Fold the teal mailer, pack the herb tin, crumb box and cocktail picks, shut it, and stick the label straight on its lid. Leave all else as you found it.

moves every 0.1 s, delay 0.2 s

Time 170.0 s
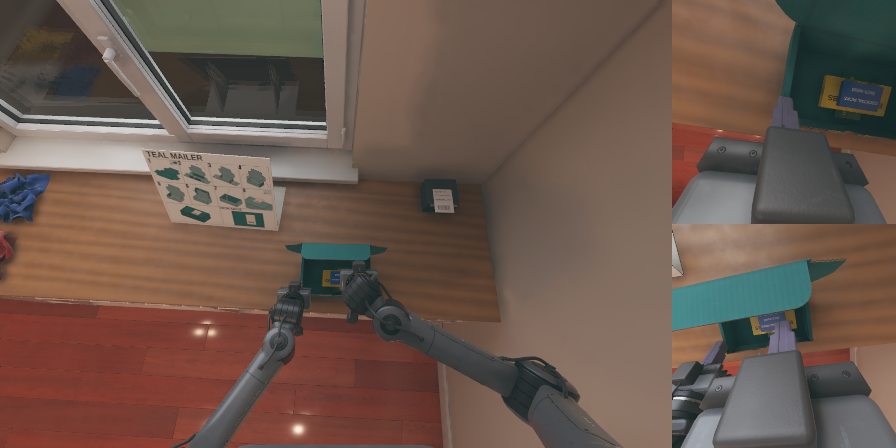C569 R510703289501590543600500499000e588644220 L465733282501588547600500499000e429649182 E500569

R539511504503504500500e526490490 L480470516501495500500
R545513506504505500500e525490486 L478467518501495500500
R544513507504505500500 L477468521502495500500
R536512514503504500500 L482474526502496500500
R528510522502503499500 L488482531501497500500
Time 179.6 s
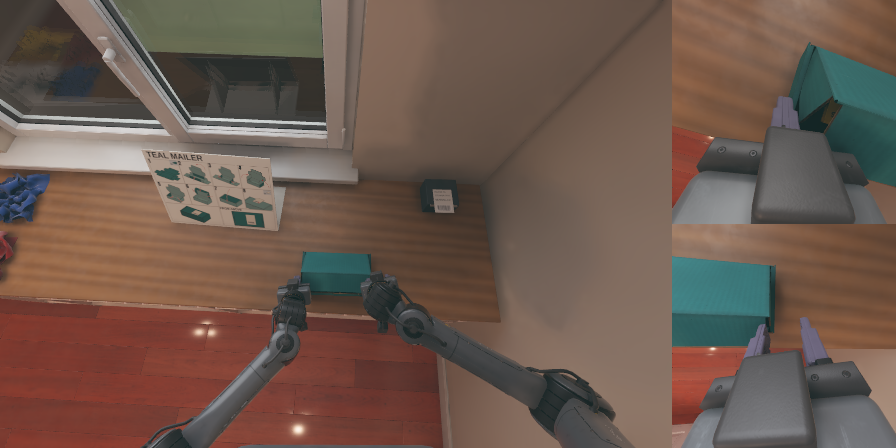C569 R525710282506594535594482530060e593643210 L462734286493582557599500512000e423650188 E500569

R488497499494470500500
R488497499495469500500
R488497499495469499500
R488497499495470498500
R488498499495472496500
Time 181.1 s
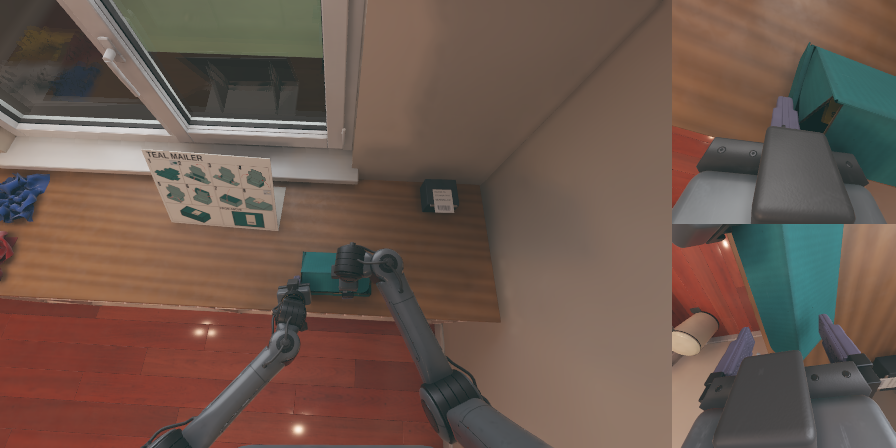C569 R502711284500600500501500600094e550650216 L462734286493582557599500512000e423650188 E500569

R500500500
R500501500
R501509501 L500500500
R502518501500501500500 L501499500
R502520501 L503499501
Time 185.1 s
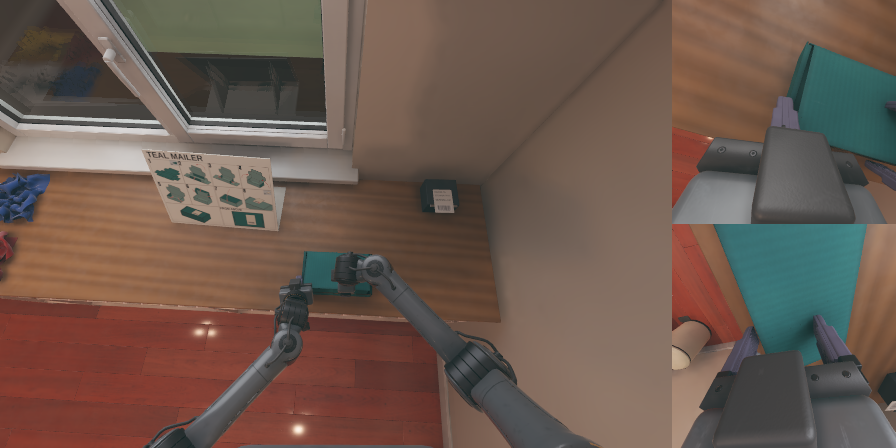C569 R503732285500600504503496600080e563647228 L464734287494581558599499512000e424650189 E500569

R502504481
R500497477497500500500
R498497475
R499502478
R499506484
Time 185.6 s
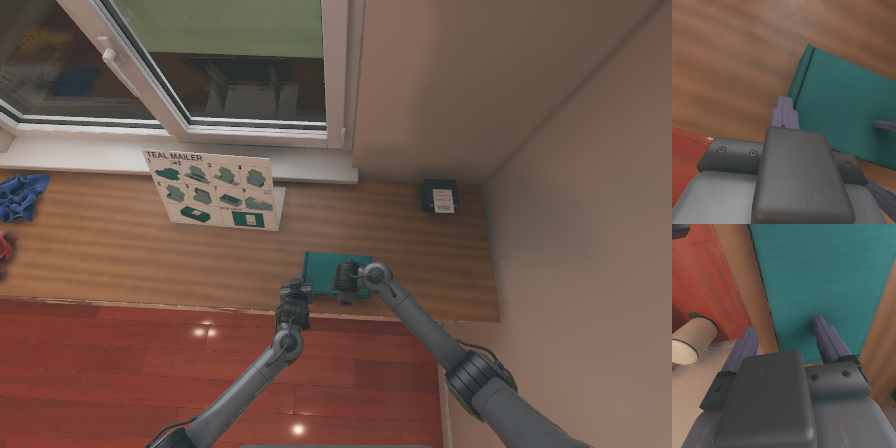C569 R503733276500600499503501600080e564649222 L464733287493581558599500512000e424650189 E500569

R500507491
R500507495
hold
hold
hold
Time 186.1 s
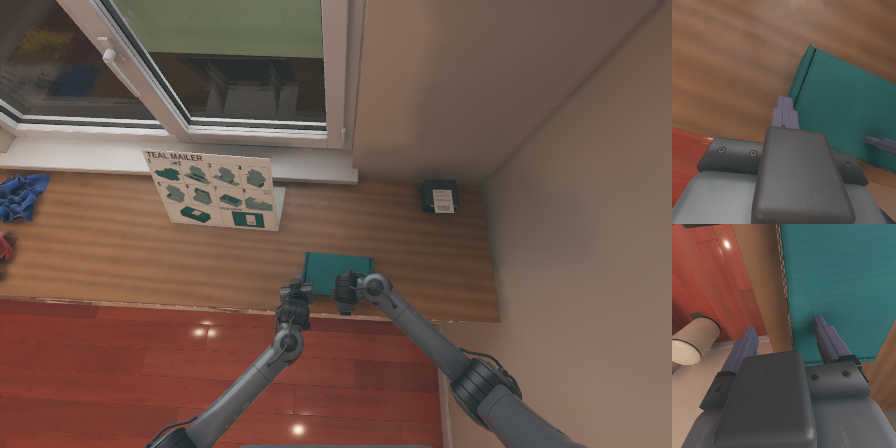C569 R503736272500600500503500600080e565649220 L464733287493582558599500512000e425650189 E500569

R501496498 L499499499499502500500
R504489499500499500500 L498495500499505500500
R509478505502500500500 L496489502498511500500
R516471509504500500460 L495485505497517500500
R524470513506500500460 L495489506495523499500
R532472515508500499460 L497494506494528499500
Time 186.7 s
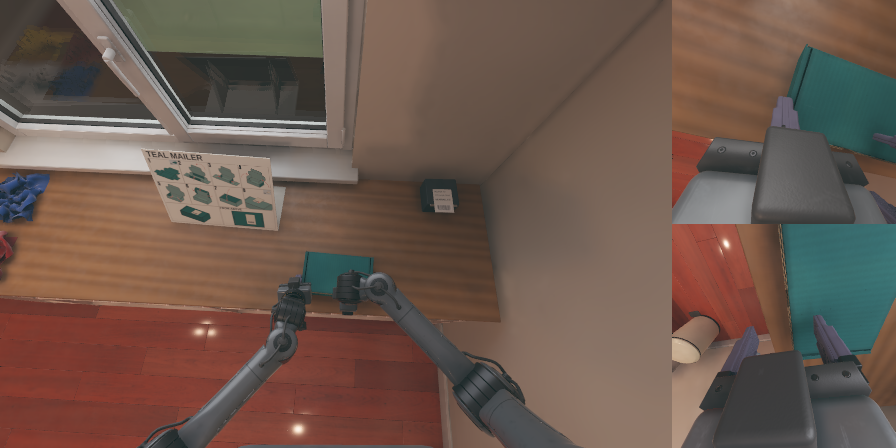C569 R506728273500600502503498600080e568650216 L463730287500583556600500500000e417648188 E500569

R536475517509500499500 L497495506494530499500
R534478517509500499500 L496496505494531499500
R526484513507500500460 L495497505494531499500
R516489508504500500470 L495497504493531498500
R508495504 L494497503493530498500
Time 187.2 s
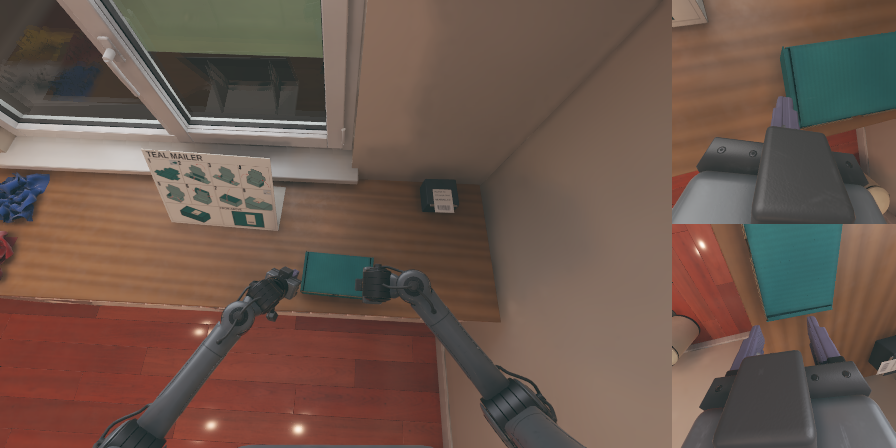C569 R523714281501599517503483598049e582647211 L461726290527588539586496449000e404646198 E500569

L494497503494527499500
L496497503495520499500
L498498502497513499500
L499500500498506500500
hold
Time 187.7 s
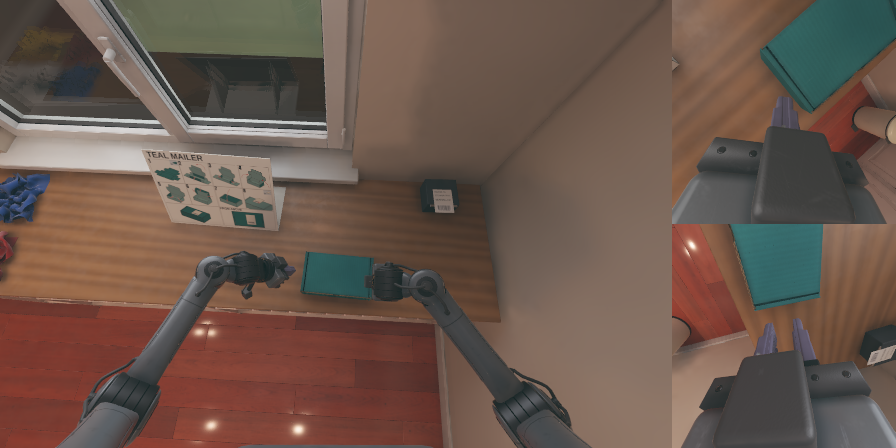C569 R526713283500598519503481598026e583647211 L459725292542590514553488416000e401643216 E500569

hold
hold
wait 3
R499500499
hold
R500500500
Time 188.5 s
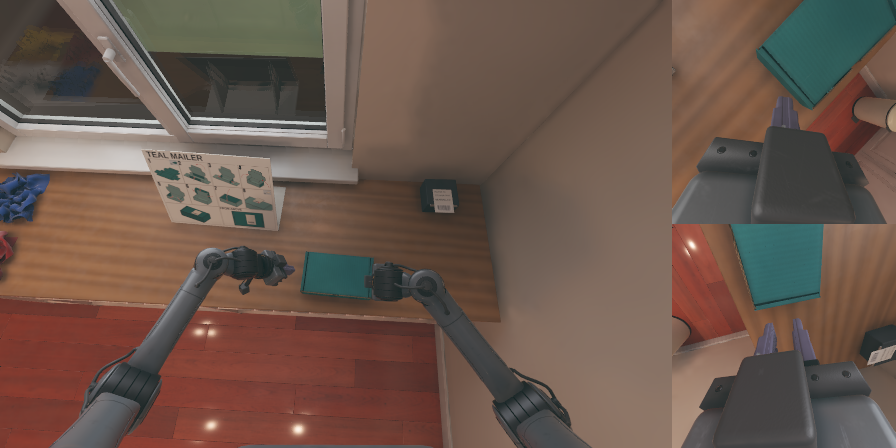C569 R526713282501598519503481598026e583647211 L458725292542590511551487415000e401643217 E500569

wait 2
R500500501500501500500
R499501504501504503500
R497501511501511508500
R497501519501519513500e496501501
R495501527501527518500e496501502
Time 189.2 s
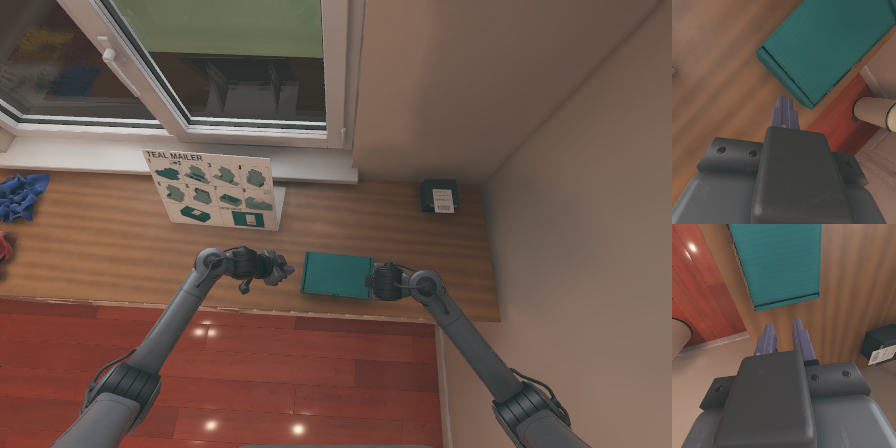C569 R525713284498598520508480598026e583647211 L458725292542590511551487415000e401643217 E500569

R497499536501533522500e494501501
R501497543501539527500e492502499
R508493551502544531500e492503498
R517490556502548535500e491503498
R528487559503550538500e490503497
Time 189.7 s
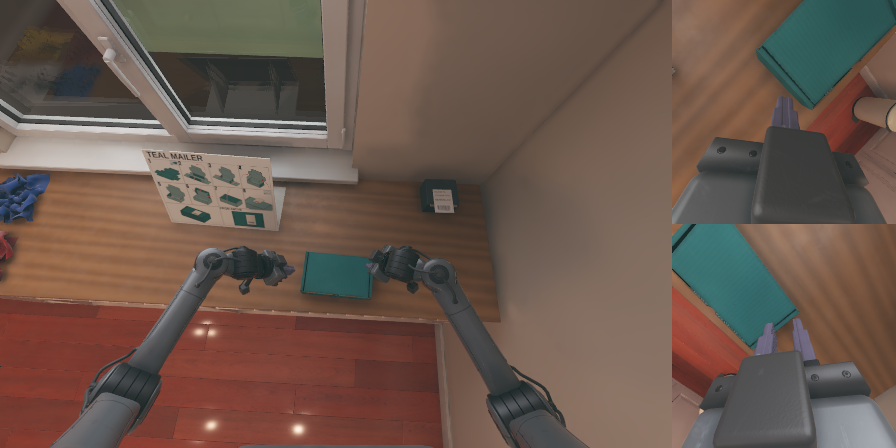C569 R524712303473591530569497573026e579648211 L458725292542590511551487415000e401643217 E500569

R541485558504551540500e490502496
R554484552505550541500e489502495
R565484543507547540500e489503495
R571486532509544538500e489503494
R573489520510540536500e489502495
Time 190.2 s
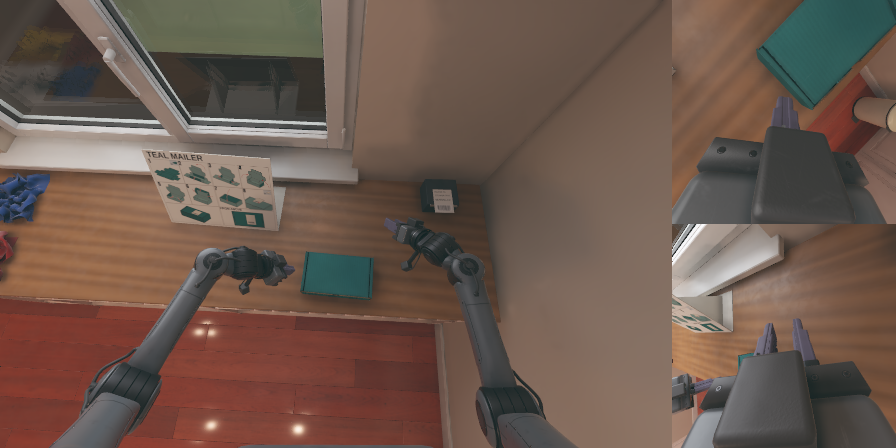C569 R545704334461561569581558494026e573650210 L458725292542590512551487415000e401643217 E500569

R572492509511535532500e490502495
R566495501511530527500e491502496
R556497495510525522500e491501497
R543498492509519517500e493501497
R530500492507513511500e495501498
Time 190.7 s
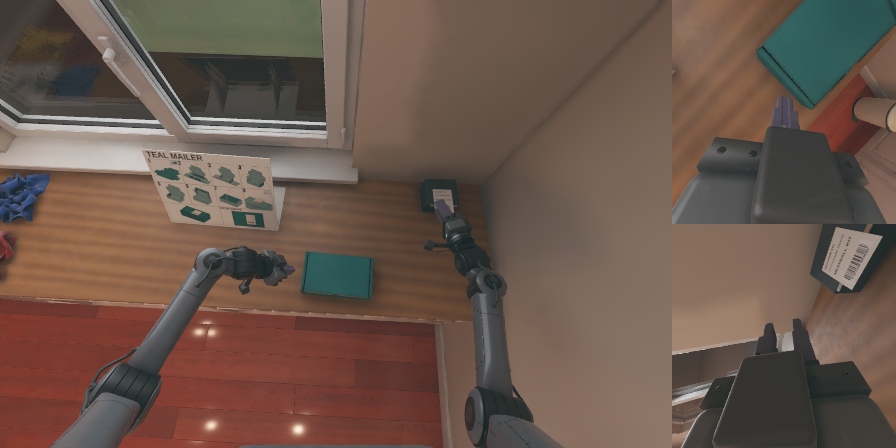C569 R582700341489529595518595473026e568650208 L458725292542590511551487415000e401643217 E500569

R517500495503507506500
R506500498501503502500
hold
hold
hold
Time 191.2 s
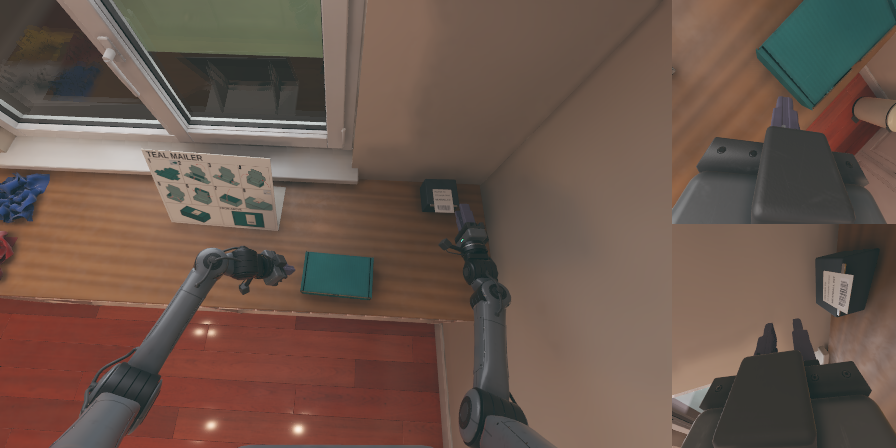C569 R594699339501521598500598479026e567651208 L458725292542590512551487415000e401643217 E500569

hold
R500501500 L500499500
R500504500e501504500 Le497503501
R500508500e501508500 Le496507500
R500510500e500511500 Le496510500
R500512500e500513500 L500499500e496511500
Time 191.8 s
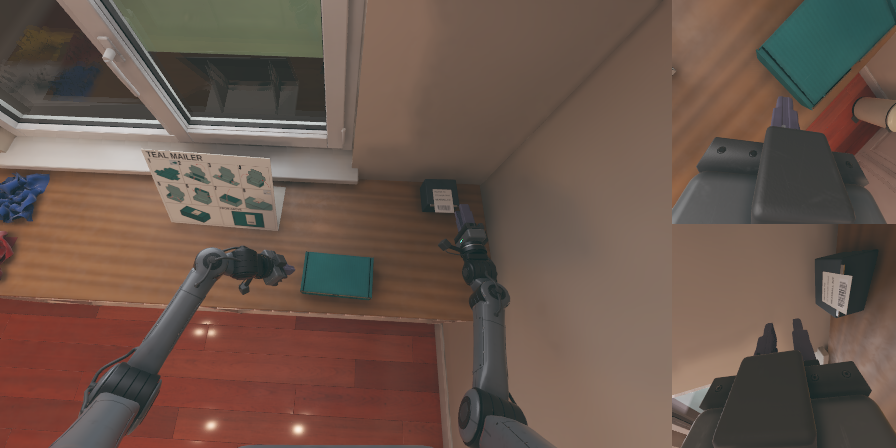C569 R594700339502521598500598479026e567651208 L458723292542590512551487415000e401642217 E500569

R500515500e500515500 Le496514500
R500517500e500517500 Le496516500
R500518500e500519500 Le496517500
R500519500e500520500 Le496518501
R500520500e500520500 Le496518502
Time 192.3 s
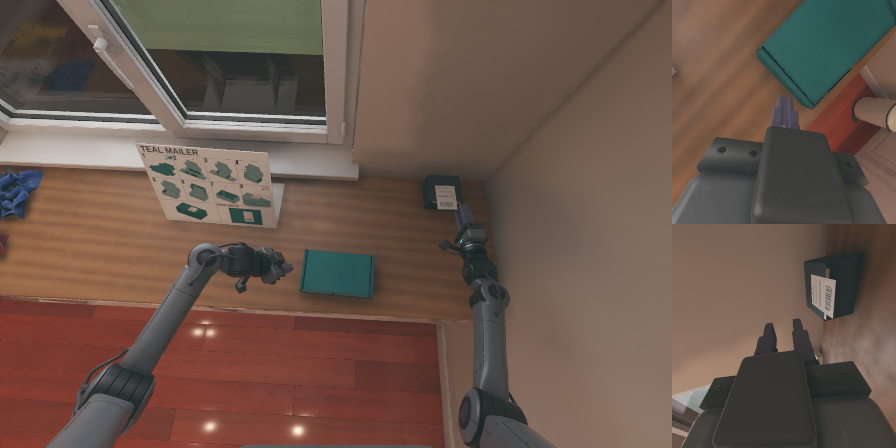C569 R594700339502521598500598479026e567652208 L458715292542590512551487415000e398643217 E500569

R500521500e500520500 Le496517503
R500520500e500520501 Le496517503
R500520500e500520500 Le497517504
R500519500e500520500 Le497517504
R500518500e500520499 Le497517505
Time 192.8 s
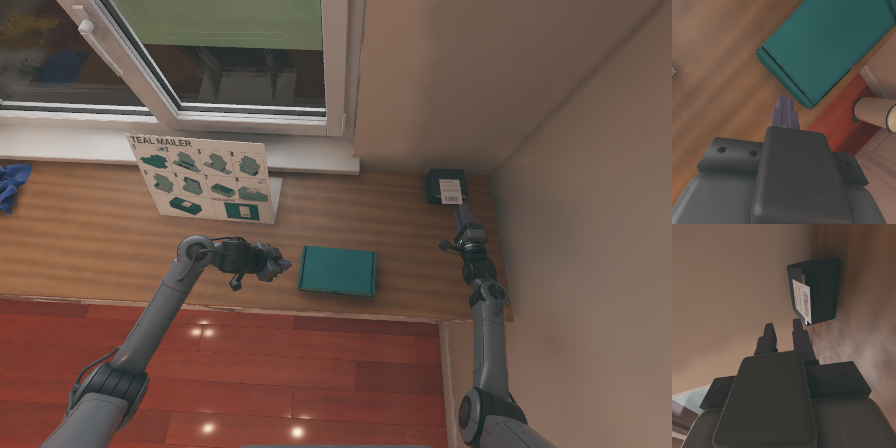C569 R594700339502521598500598479026e567651208 L458703292542590512551488415000e396640218 E500569

R500517500e500518499 Le497516505
R500514500e500515500 Le498513504
R500511500e500512500 L500501500e498510504
R500510500e500509500 Le498508503
R500508500e500507501 L500501500
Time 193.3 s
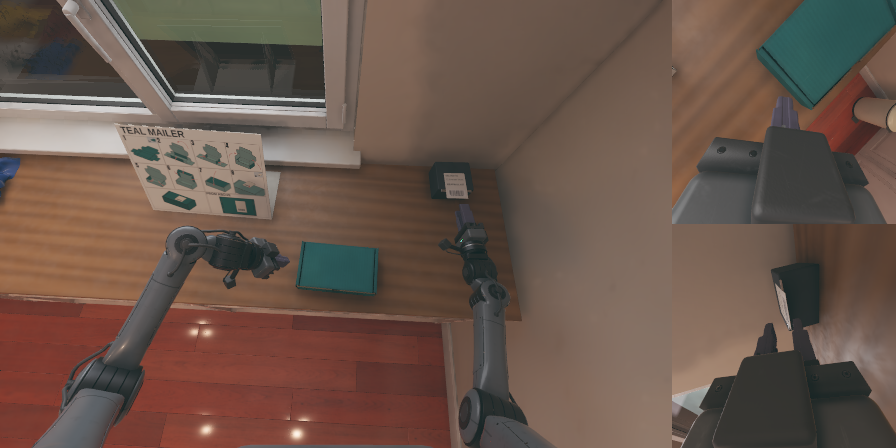C569 R594699339502521598500598479026e567651208 L458694292542590512551488415000e395639220 E500569

hold
hold
hold
hold
R500501503
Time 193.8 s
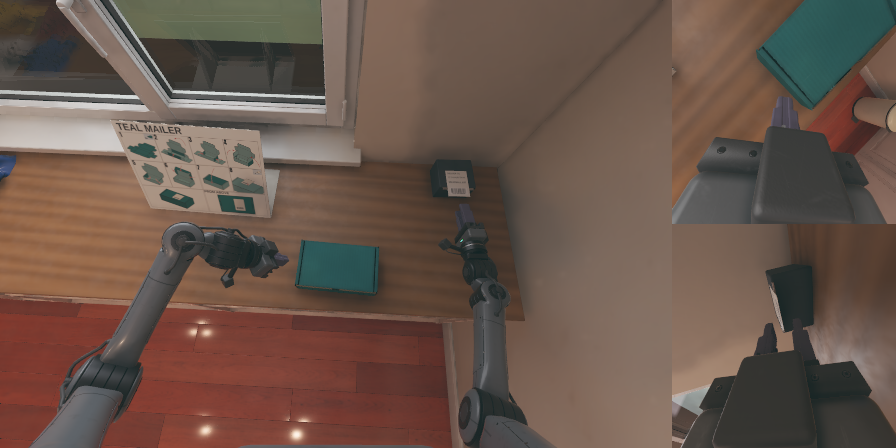C569 R594699339502521598500598479026e567651208 L458692292542590512551487415000e395638221 E500569

R500501506
R500500511
R501501516
R501501519500499500500
R500501519
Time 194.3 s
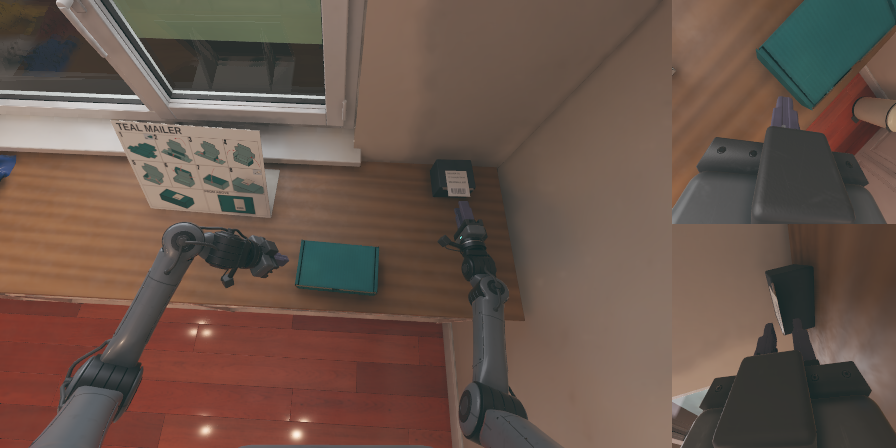C569 R594700343502521598500598479026e568650213 L458692292542590511551487415000e395638221 E500569

R500501518
R500501516
R501500512
R501500508
hold
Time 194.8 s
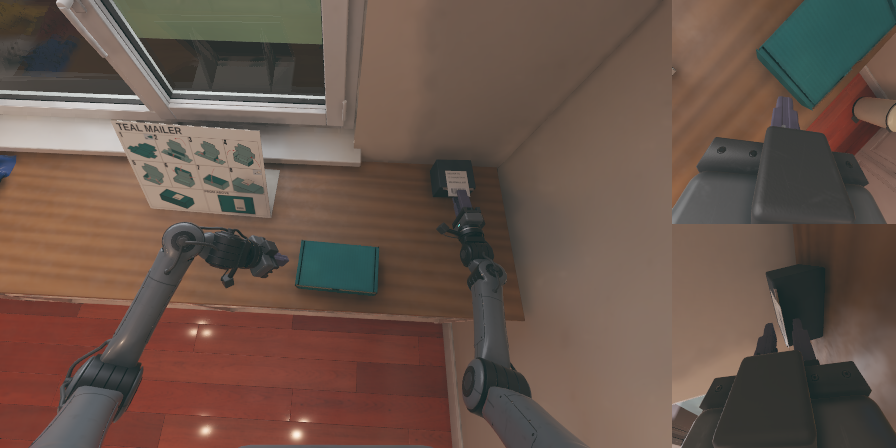C569 R594700353501521598500598479026e570648222 L458692292542590512551487415000e395639221 E500569

hold
R500501500500500500474
hold
hold
hold
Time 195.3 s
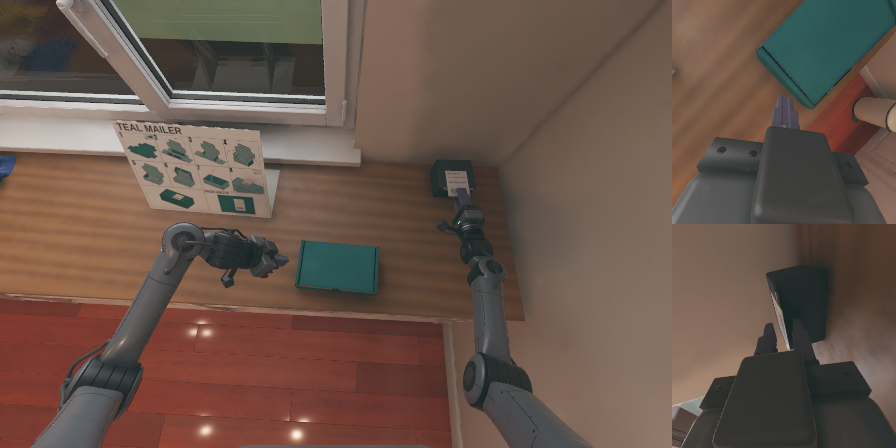C569 R594700354501521598500598479026e570648224 L458692292542590511551487415000e395638221 E500569

hold
hold
R500503499
R500501498
R500497497
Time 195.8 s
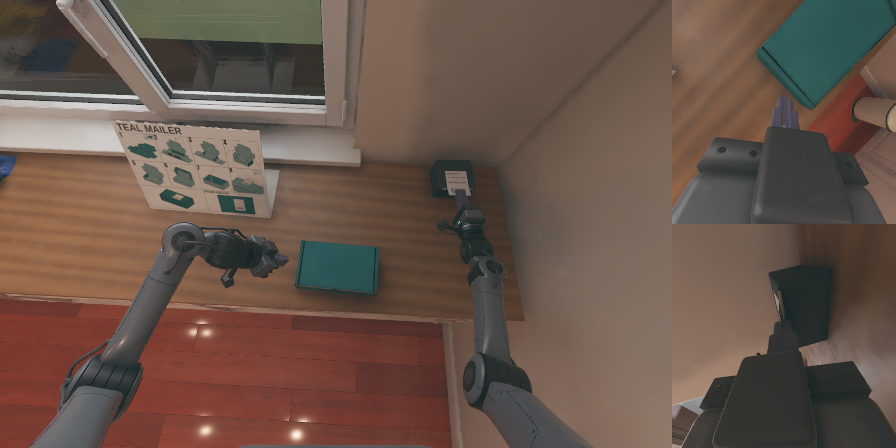C569 R594699354501520598500598480000e570648223 L458692292542590512551487415000e395638221 E500569

R499488492
R499480486
R500476482
R500475480
R499480482
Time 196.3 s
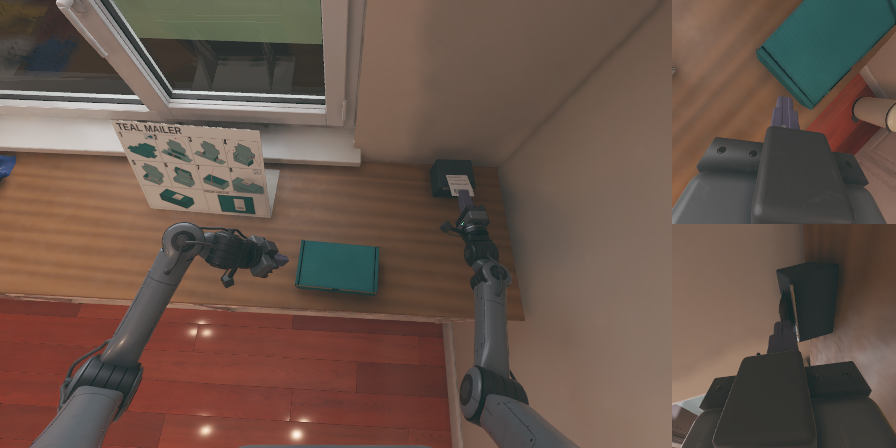C569 R594691348501521598500598479000e568650214 L458692292542590511551487415000e395638221 E500569

R500487487
R500493494
hold
hold
hold
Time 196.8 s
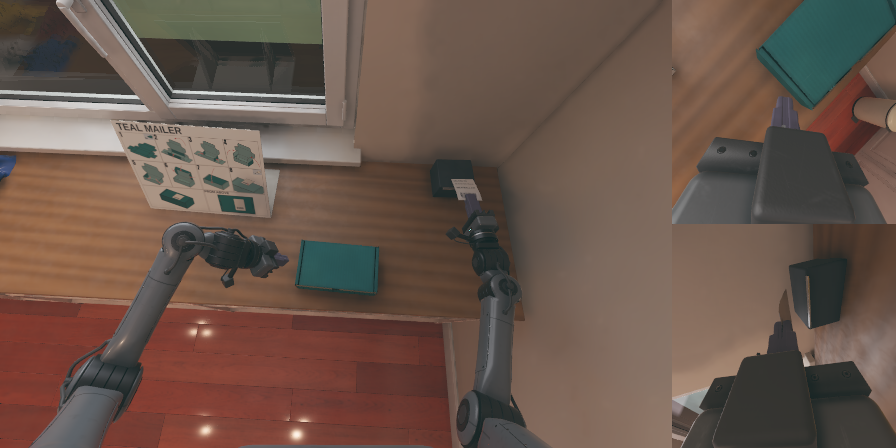C569 R594685342501521598500598479000e566651207 L458692292542590511551487415000e395638221 E500569

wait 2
R498499500e505500497
R496497500500501500500e509500493
R494496499e510499491
R490496497500501500500e512498488
R485495495500502500500e515498485
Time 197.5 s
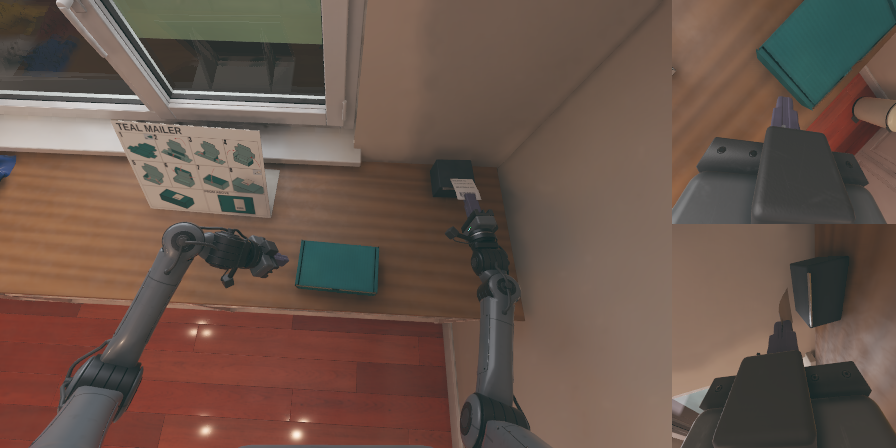C569 R593684342501521598500598479000e569650204 L458692292542590511551487415000e395638221 E500569

R479497491e517497482
R474497485500501500500e519495480
R469498479e521493478
R466501473e523491477
R465502466e523490478
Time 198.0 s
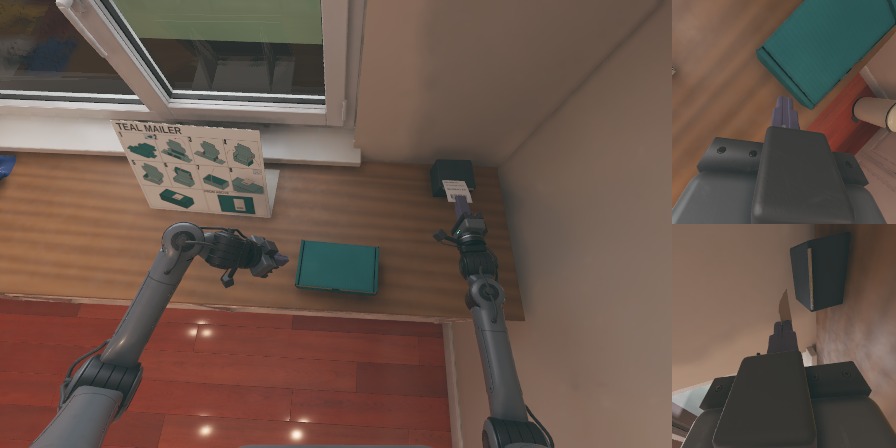C569 R582682337504521598499598479000e579648194 L458692292542590511551487415000e395638221 E500569

R465503460501501500500e523488479
R468505455e522488481
R472506453e520488483
R477505452500501500500e517488485
R481504453e514489487
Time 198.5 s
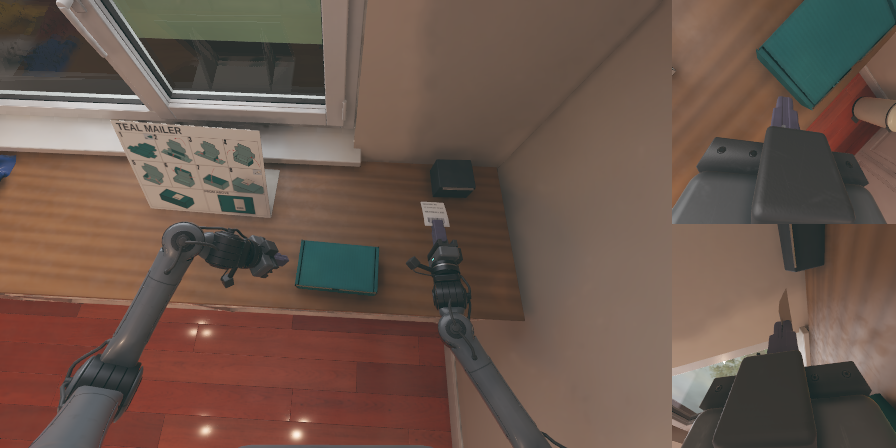C569 R563684315504521598499598479000e592641183 L458692292542590511551487415000e395638221 E500569

R486504457500501500500e511491489
R490502463500502500500e508493492
R494501470e506494494
R496501478501501499500e504496496
R498501487e502498498
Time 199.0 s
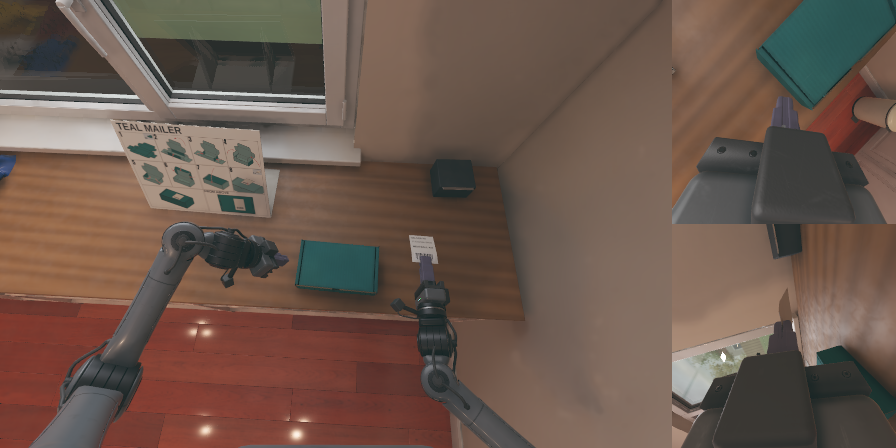C569 R555686291507522597498598479000e598636177 L458692292542590511551487415000e395638221 E500569

hold
R500500500
hold
hold
R491500500 L505499501
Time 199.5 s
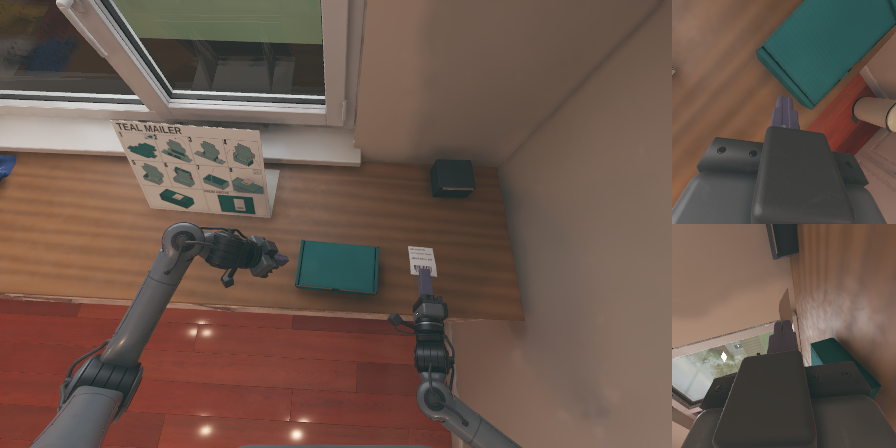C569 R554686286507521598499598479000e599636176 L458692292542590512551487415000e395638221 E500569

R481501499 L512497502501501499500e500498507
R467502499 L522495504501501498500e498494514
R455502499 L529494505500501498500e500493521
R447502500 L534493506500502498500e503492525
R446503500 L536493506501502498500e505492526
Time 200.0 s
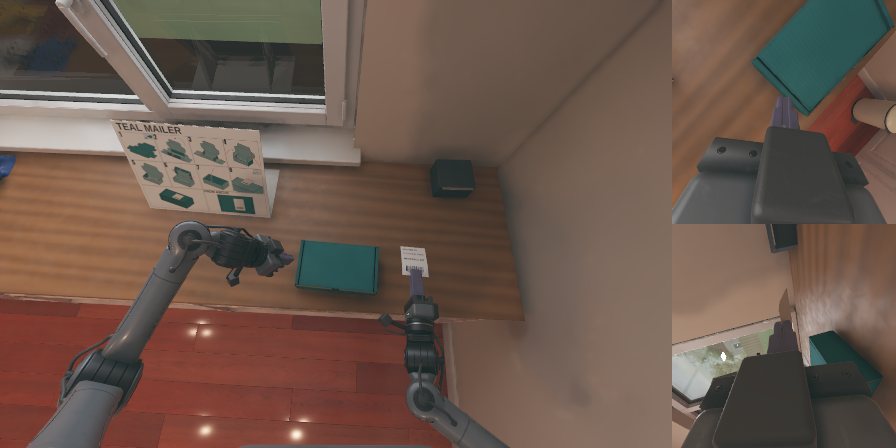C569 R544686285507521598499598479000e588641176 L466691293544589512550487414000e395637227 E500569

R445503500 L537492506501501498500e507491526
R446504500 L536493505500501498500e510492525
R448507501 L535494506500501498500e516497520
R453509502 L535497506500501498500e521502515
R466508502 L534502504501501498500
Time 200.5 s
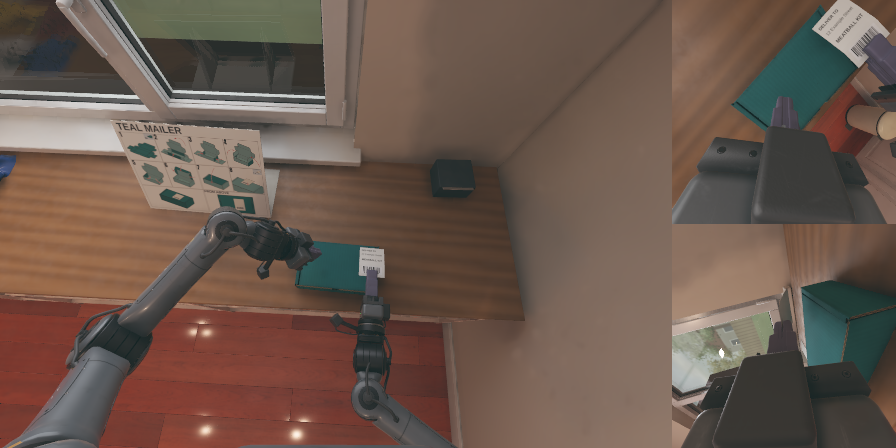C569 R514689285508520598499598480000e563648179 L485687297547588511547486413000e400633241 E500569

R480507502 L530507503501501499500
R491508501 L522508502500501499500
R498509500 L513507502
R500508498 L505508501
R500508497 L501510500
